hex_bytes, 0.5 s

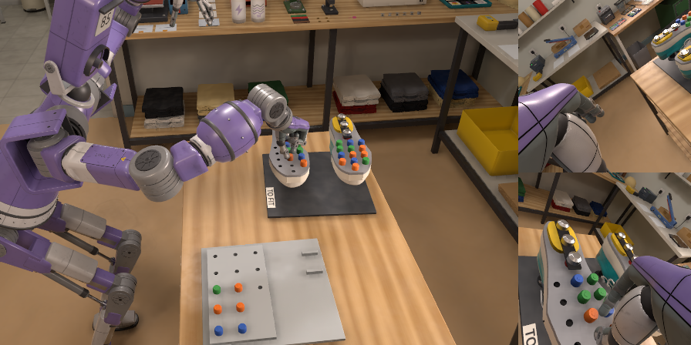R 71 733 1057, 0 100 0, 68 0 74, 6, tips 11 32 123, 16 61 125, 7 45 63, -10 43 55. L -223 553 1521, 0 100 0, -100 0 -10, 96, tips 15 12 123, 21 -106 124, 4 -106 125, -13 -107 122. Base. Camera 911, -1 60 80, 100 1 0

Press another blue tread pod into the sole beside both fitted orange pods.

5743228377E680A804C438287828117F48837FF8017F18738017E287D800800800800800800000800800800800800800800800800800800800800800800
